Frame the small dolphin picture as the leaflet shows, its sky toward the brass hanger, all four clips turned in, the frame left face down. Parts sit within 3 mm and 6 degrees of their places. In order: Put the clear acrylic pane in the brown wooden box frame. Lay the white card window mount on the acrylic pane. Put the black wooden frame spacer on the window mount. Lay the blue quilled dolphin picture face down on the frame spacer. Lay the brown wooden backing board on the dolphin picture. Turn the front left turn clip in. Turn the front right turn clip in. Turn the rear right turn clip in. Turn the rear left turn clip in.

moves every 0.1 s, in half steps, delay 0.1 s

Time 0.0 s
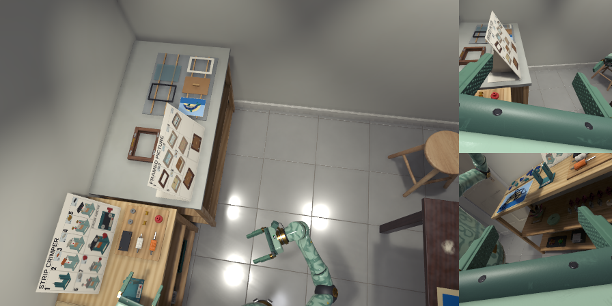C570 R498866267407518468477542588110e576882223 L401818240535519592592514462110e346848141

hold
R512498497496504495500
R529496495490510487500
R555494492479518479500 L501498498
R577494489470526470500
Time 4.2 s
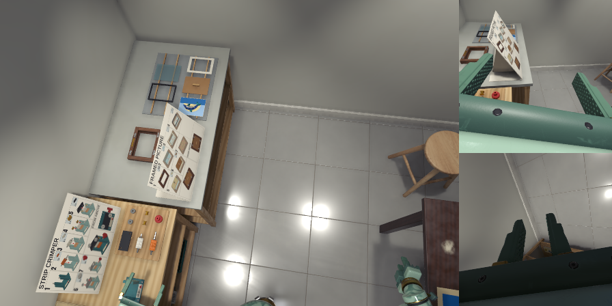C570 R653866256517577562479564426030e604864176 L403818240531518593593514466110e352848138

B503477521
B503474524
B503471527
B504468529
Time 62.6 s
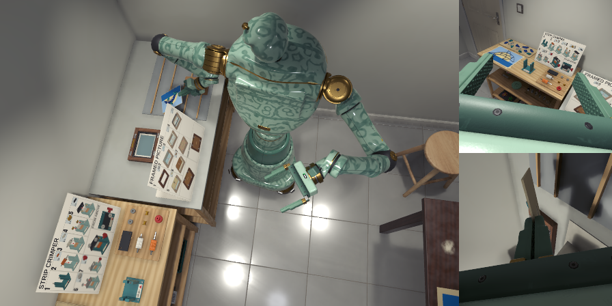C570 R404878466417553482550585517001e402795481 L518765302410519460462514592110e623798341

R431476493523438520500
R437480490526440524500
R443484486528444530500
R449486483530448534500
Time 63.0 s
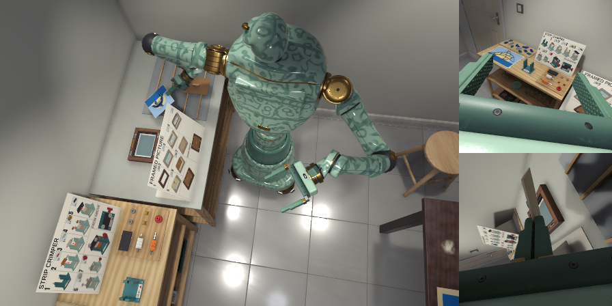C570 R390874464423545455520584550001e398787476 L518765302410519460462514592110e623798341

R453488483533452536500
R457492481535454538500
R460494479535454540500
R462496477535456542500
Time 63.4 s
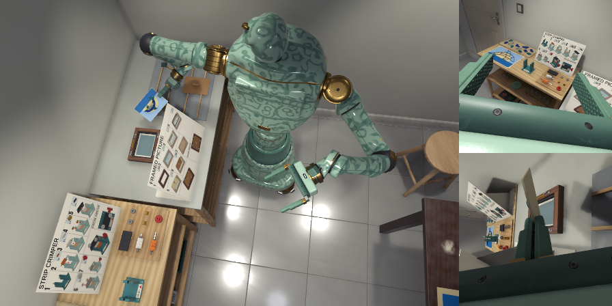C570 R380872459431538439476568569001e397785474 L518765302410519460462514592110e623798341

R466496476535458542500
R468498474535460544500
R470500474535462546500
R474504472535462546500
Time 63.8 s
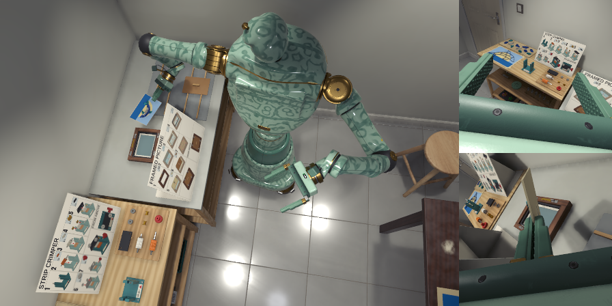C570 R373872454440535428437534570001e397784473 L518765302410519460462514592110e623798341

R476504472535462546500
R476504472535462548500
R478506469535462548500
R480508467535464548500
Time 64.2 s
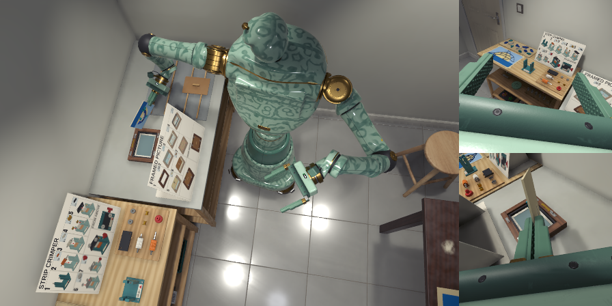C570 R367873447449536422415491551001e396783472 L518765302410519460462514592110e623798341

R482508467533464548500
R482510467533462548500
R484512467533462548500
R486512465533462548500
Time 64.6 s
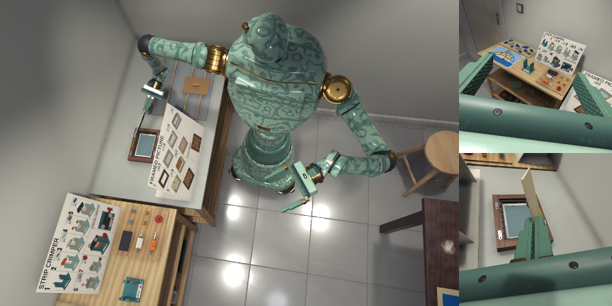C570 R363876440458540418415450520001e396783471 L518765302410519460462514592110e623798341

R486512465531460548500
R488512465531460548500
R487514463531460548500
R489516463531458548500
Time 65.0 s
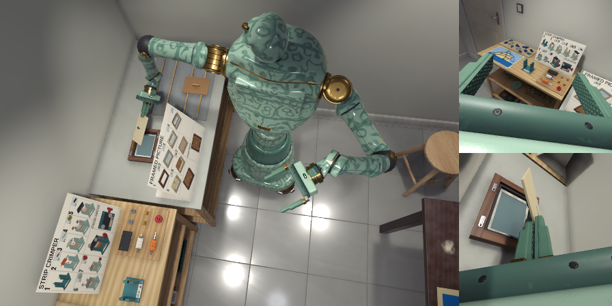C570 R360879432467546418439423482001e396783470 L518765302410519460462514592110e623798341

R491516461529456546500
R491516461529456544500
R491516463527458542500
R494516466523462539500
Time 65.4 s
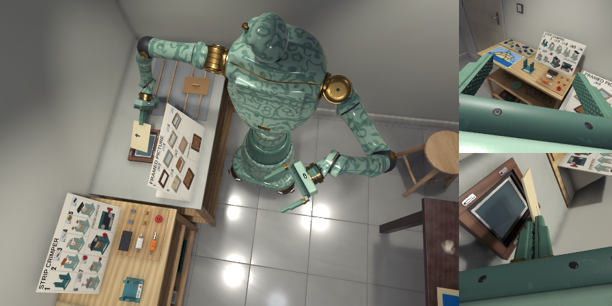C570 R358882423477555419478416450001e395784470 L518765302410519460462514592110e623798341

R496512474518470529500
R497506482513478519500
R497502490507488512500
hold
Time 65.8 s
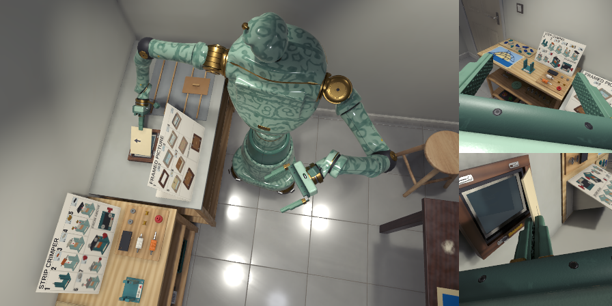C570 R357884419481559422501420439001e395785470 L518765302410519460462514592110e623798341

hold
R500510504496500498500
R502520504492500501500
R502526504490500501500
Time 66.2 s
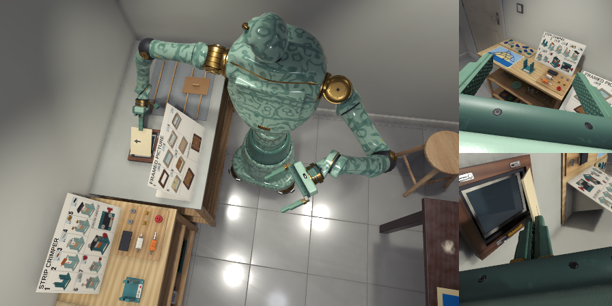C570 R357886419481557420501419442001e396789471 L518765302410519460462514592110e623798341

R500526504490500501500
R502522502492500503500
R504516502494500502500
R504510500496500500500
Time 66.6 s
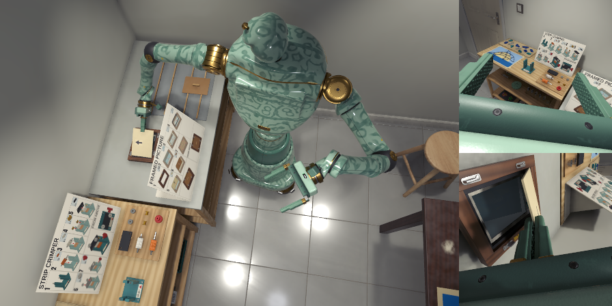C570 R357891420481552417502416447001e399798473 L518765302410519460462514592110e623798341

R504506498496500498500
R500506500496500494500
R496508500497500490500
R494508500497500488500
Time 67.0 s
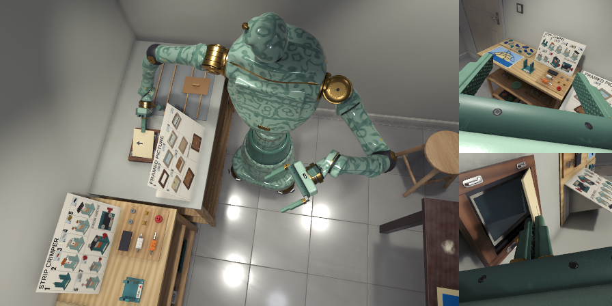C570 R357893420482551416499414449001e400801473 L518765302410519460462514592110e623798341

R492508501497500488500
R494506500497500490500
R496502500499500492500
R498500500500500496500
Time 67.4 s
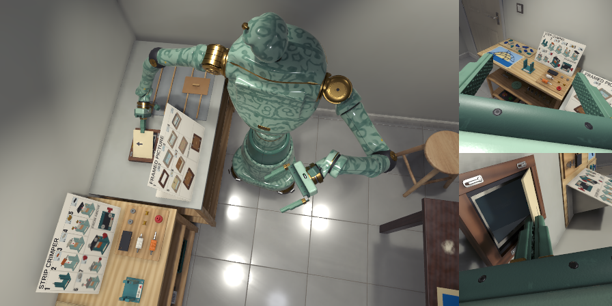C570 R356894420486550415492413450001e401805471 L518765302410519460462514592110e623798341

R498500500
hold
hold
R500500500500500500527
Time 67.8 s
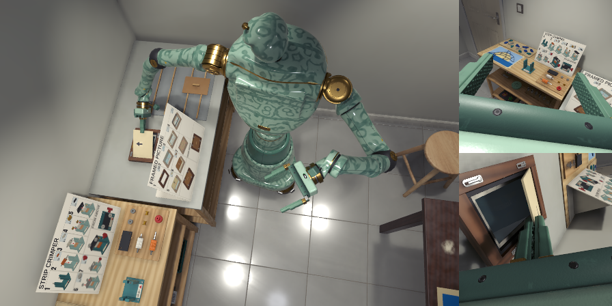C570 R356894420487550414492413451001e402806471 L518765302410519460462514592110e623798341

hold
hold
hold
R500502500502500500500
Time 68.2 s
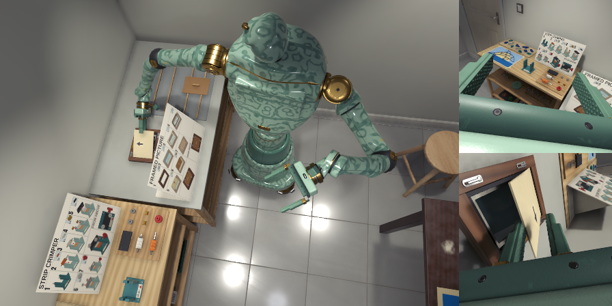C570 R356894420487550414492413451028e402806471 L518765302410519460462514592110e623798341

R500510504510500499500
R500520506520500499500
R501530508530498496500
R503536512536498494500
